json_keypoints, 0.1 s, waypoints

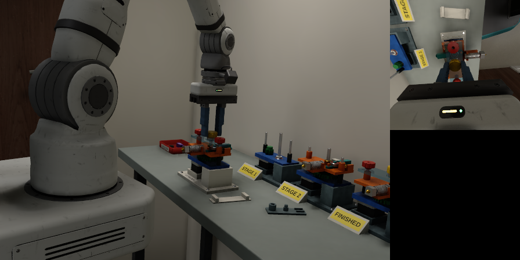R 469 102 137, -1 0 -100, -98 21 1, 28. Base. Camera -233 -660 349, 63 75 -20, 77 -64 5
{"arm": {"points": [469.8, 102.6, 257.3, 492.5, 97.0, 137.2, 445.2, 107.4, 137.5]}, "base": [0.0, 0.0, 0.000]}

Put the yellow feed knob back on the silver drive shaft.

{"arm": {"points": [469.9, 102.0, 254.1, 499.5, 95.4, 133.8, 438.5, 109.2, 134.3]}, "base": [-0.5, 0.0, 0.000]}
